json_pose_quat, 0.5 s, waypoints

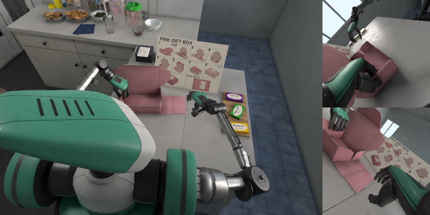R 590 -290 862, 33 17 -93, 81 44 38, 45, tips 15 17 124, 21 77 125, 4 76 125, -13 77 122, -28 79 109. L 615 108 853, 0 -1 -100, 20 98 -1, 3, tips 19 -36 124, 23 -56 126, 4 -52 124, -12 -48 121, -27 -55 109. Base. Camera -132 -155 1672, 64 3 -76, 7 -100 2
{"right": {"position": [0.590, -0.290, 0.862], "rotation": [0.101, 0.502, 0.843, 0.163], "gripper": 0.045, "thumb": [0.015, 0.017, 0.124], "index": [0.021, 0.077, 0.125], "middle": [0.004, 0.076, 0.125], "ring": [-0.013, 0.077, 0.122], "little": [-0.028, 0.079, 0.109]}, "left": {"position": [0.615, 0.108, 0.853], "rotation": [0.001, 0.102, 0.995, -0.006], "gripper": 0.003, "thumb": [0.019, -0.036, 0.124], "index": [0.023, -0.056, 0.126], "middle": [0.004, -0.052, 0.124], "ring": [-0.012, -0.048, 0.121], "little": [-0.027, -0.055, 0.109]}, "base": [0.000, 0.000, 0.000]}

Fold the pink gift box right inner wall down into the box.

{"right": {"position": [0.590, -0.289, 0.861], "rotation": [0.101, 0.502, 0.843, 0.162], "index": [0.020, 0.077, 0.125], "little": [-0.028, 0.080, 0.109]}, "left": {"position": [0.615, 0.117, 0.847], "rotation": [0.011, 0.104, 0.992, -0.072], "gripper": 0.000, "thumb": [0.015, -0.067, 0.110], "index": [0.019, -0.033, 0.116], "middle": [0.005, -0.047, 0.122], "ring": [-0.011, -0.045, 0.119]}}
